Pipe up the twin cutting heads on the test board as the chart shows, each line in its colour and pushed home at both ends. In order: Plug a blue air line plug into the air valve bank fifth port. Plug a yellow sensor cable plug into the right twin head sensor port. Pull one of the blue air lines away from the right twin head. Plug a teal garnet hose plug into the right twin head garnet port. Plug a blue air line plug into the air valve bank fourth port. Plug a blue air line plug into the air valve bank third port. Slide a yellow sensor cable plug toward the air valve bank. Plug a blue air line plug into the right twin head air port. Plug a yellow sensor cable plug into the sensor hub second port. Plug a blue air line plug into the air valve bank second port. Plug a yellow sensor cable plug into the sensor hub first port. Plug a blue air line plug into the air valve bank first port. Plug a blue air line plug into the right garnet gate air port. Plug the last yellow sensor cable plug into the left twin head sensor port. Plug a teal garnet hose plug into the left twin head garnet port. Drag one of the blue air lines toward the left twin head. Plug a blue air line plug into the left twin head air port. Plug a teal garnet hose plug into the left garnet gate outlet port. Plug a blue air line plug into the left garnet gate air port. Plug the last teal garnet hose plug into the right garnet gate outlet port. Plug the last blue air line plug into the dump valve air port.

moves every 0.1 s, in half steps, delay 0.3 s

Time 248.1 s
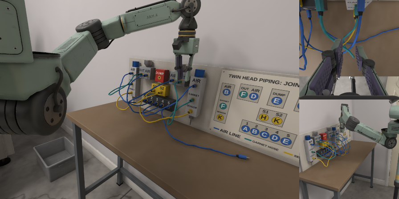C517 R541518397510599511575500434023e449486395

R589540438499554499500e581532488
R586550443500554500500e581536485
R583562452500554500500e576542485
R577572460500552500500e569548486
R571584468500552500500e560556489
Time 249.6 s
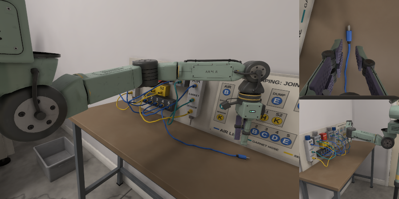C517 R594567365511599497475500403023e499516385

R500500500
R500502500
R500516500
R500534500
R499546501
R499546501500498500500
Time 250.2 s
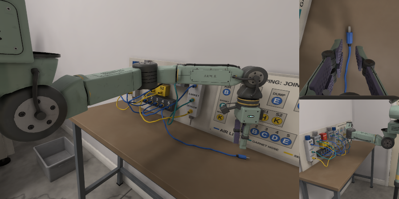C517 R594570366512599497475500403023e499518385

R500540500e497512503
R500530500e499508501
R500518500
R500512500
hold
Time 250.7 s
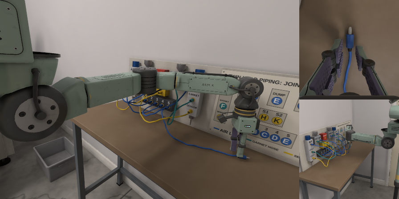C517 R594581366512599498476500403023e499523386

hold
R500504500499500501477
hold
hold
R499504496499500499500
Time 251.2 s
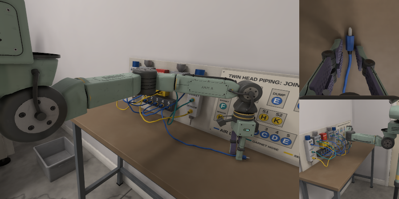C517 R594583366512599498476501403023e499524386

hold
hold
hold
hold
R499500499
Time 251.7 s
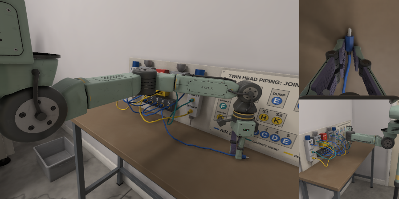C517 R594583366512599497476500403014e498524386

R499488499
R493476495
R470468482
R444468465e463474525
R420476451
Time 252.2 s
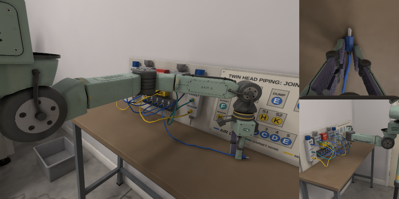C517 R594581365512599497476500403013e498523387

R404482444
R392484447499496501500e435484535
R386478455499490501500e428474533
R383470469500482503500
R383466482498478504500
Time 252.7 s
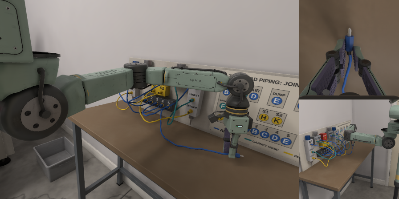C517 R579576356513599498476501403013e488519393

R381460494497476503500
R382458501497474503500e401472522
R385452513500470503500
R390450522500468503500
R395446533500466503500
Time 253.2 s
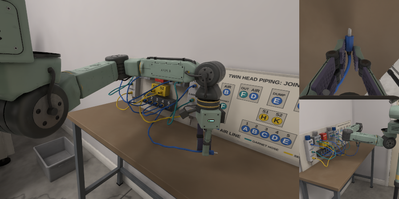C517 R547567349514599499493500400013e462512402

R400444542499466501500e383476496
R406442551499466501500e383476487
R412440558500466503500
R419438566500464503500
R423438573500464503500
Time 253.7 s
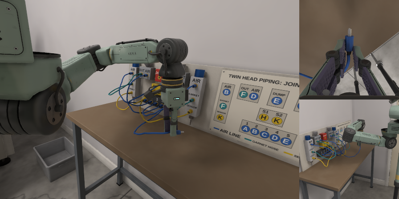C517 R522555356513599502518500402013e439506403

R430438577500466503500e412488469
R437438582500466503500e422486468
R443438589501466501500e430468458
R450440597500468500500e439454453
R465446605500470500500e463460466
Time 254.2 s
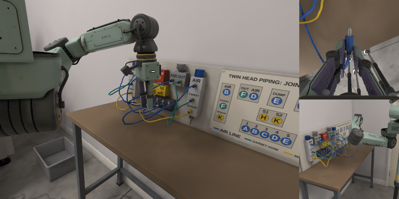C517 R500538374511599506549500413013e409503395

R483454610501472501500e495474486
R500460616503474500500e520480501
R514466617503478500500e536482510
R530474613503484500500e552484518
R542488608503490500500e563490524
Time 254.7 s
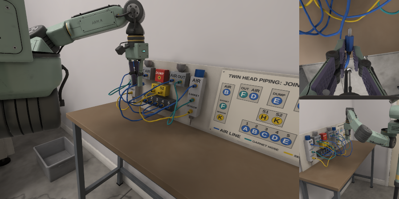C517 R491524400509599508571499429013e402495389

R549508593503494500500e564500526
R550524573e557510524
R540528550e540512517
R528520534
R515510516
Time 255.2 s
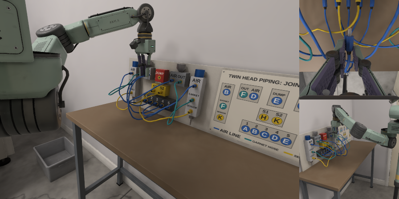C517 R499520425508599509578499437013e414493394

R507504505
hold
hold
R509500510
R519500521499500501500
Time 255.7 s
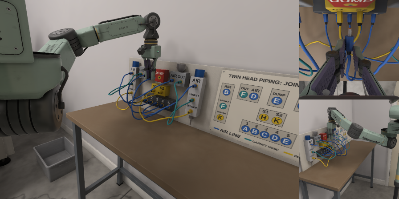C517 R505525433508599510578500437013e421495396

R526500525497498503500
R526500525
R520500522
R513500518
R508500512500500500500
